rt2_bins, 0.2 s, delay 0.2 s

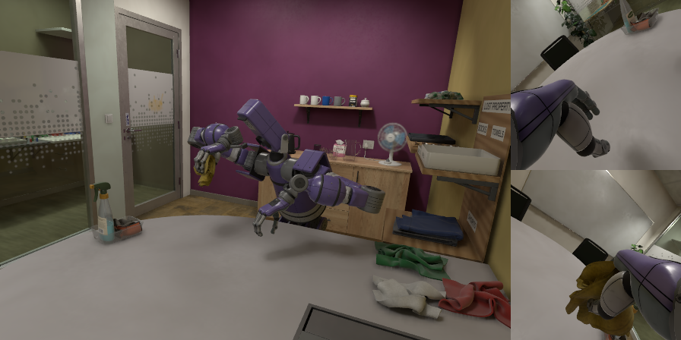R 540 -48 320, 43 0 -90, 90 0 43, 12, tips 15 35 123, 21 62 125, 4 62 124, -12 60 122. L 461 222 123, 8 -4 -100, -90 43 -9, 47, tips 15 -16 125, 21 -78 126, 4 -78 126, -12 -79 121. Base. Camera 1330 910 617, -74 -64 -22, -66 75 4

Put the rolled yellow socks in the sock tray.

0 128 128 130 128 128 128 218 128 127 129 128 128 128 128 128 128 128 127 128 128 128 129 128 128 128 132 128 128 128 128 128 128 128 128 128 128 128 128 128 128 128
